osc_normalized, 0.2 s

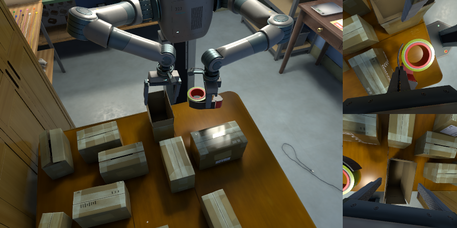R 501 -265 224, -1 -18 -98, -4 -98 18, 128. L 580 -54 211, 0 0 -100, -97 24 0, 3. Base. Camera 1297 -395 1085, -63 14 -77, 27 96 -4

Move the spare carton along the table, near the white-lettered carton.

[-0.004, -0.015, -0.083, 0.000, 0.000, 0.000, -1.00, 0.000, 0.000, 0.000, 0.000, 0.000, 0.000, 1.00, 0.000, 0.000, 0.000]
